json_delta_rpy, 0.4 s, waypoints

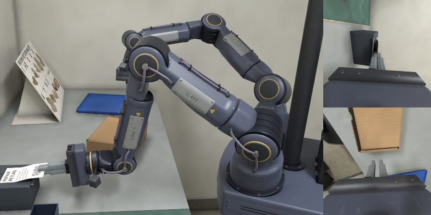R 571 -130 149, 0 0 -100, 99 16 0, 10. L 612 362 90, 88 46 -12, 11 6 99, 0. Base. Camera 10 1098 632, 31 -88 -36, -94 -35 4

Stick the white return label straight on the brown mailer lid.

{"right": {"position": {"x": -1.7, "y": -0.6, "z": 1.2}, "rotation": {"roll": 0.0, "pitch": -0.1, "yaw": 0.0}}, "left": {"position": {"x": -27.4, "y": -14.6, "z": 59.3}, "rotation": {"roll": -0.2, "pitch": 0.3, "yaw": -0.1}}, "base": {"forward": -0.1, "left": 0.1, "turn_left": 0.0}}
